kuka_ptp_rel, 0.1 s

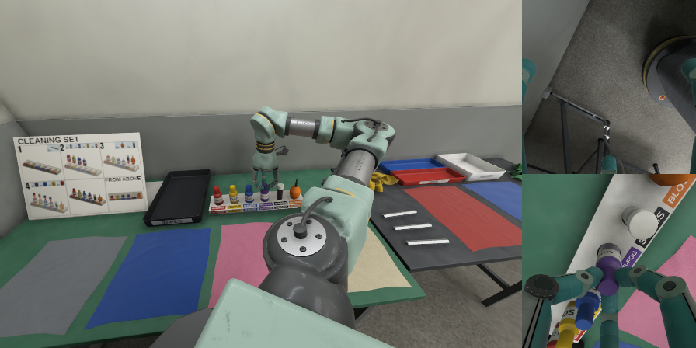R joints 75 111 -71 117 -120 112 34, 225 -564 103, 0 0 -100, -45 90 0, 13, tips 0 -15 146, 12 7 145, -12 8 145. L joints 124 46 -112 82 -107 118 -97, 524 330 239, 0 0 -100, 0 -100 0, 142, tips 0 82 147, 71 -41 147, -71 -41 147. Torso joints 266. Base. Head -69 35. Camera 55 -83 518, 29 -76 -58, -93 -36 0

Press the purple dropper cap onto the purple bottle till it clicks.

R: PTP_REL {A1 0.01, A2 0.08, A3 -0.17, A4 0.01, A5 0.05, A6 -0.21, A7 0.02}
R: GRIP(16.3)
